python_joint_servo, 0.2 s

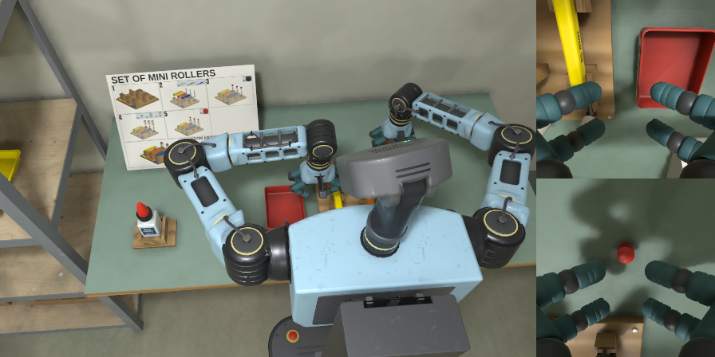R joints 81 37 -97 77 -94 76 -50, 547 -209 860, 0 0 -100, 0 -100 0, 28, tips 19 -22 109, 19 22 109, -19 22 109, -19 -22 109. L joints 82 34 -81 127 88 -98 2, 331 62 986, 0 0 -100, 0 100 0, 35, tips 19 26 110, 19 -25 110, -19 -25 110, -19 26 110. Torso joints 706. Base. Camera -270 203 1992, 54 -2 -84, -7 -100 -2
right.servo_j([1.419, 0.649, -1.695, 1.340, -1.641, 1.334, -0.867])
right.gripper.move(0.028)
right.move_thumb(0.019, -0.022, 0.109)
right.move_index(0.019, 0.022, 0.109)
right.move_middle(-0.019, 0.022, 0.109)
right.move_ring(-0.019, -0.022, 0.109)
left.servo_j([1.436, 0.589, -1.406, 2.212, 1.533, -1.708, 0.043])
left.gripper.move(0.035)
left.move_thumb(0.019, 0.026, 0.110)
left.move_index(0.019, -0.025, 0.110)
left.move_middle(-0.019, -0.025, 0.110)
left.move_ring(-0.019, 0.026, 0.110)
torso.move(0.706)
base.move(0.000, 0.000, 0.000)

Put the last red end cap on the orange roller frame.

right.servo_j([1.379, 0.630, -1.707, 1.303, -1.659, 1.290, -0.879])
right.move_middle(-0.019, 0.022, 0.108)
right.move_ring(-0.019, -0.021, 0.109)
left.move_thumb(0.019, 0.027, 0.110)
left.move_index(0.019, -0.026, 0.110)
left.move_middle(-0.019, -0.026, 0.110)
